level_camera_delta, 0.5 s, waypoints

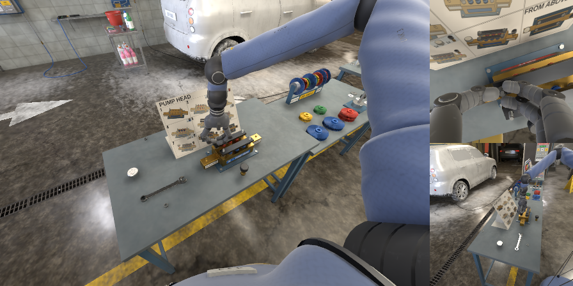R 7 591 567, 0 100 -1, 99 1 16, 3, tips 0 -15 158, 15 11 160, -15 10 160. Base. Head -15 46. Camera 696, 0 72 69, 100 0 0

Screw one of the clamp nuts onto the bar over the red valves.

R500501502500615499497t500504497i500496498m500496498 B500500500
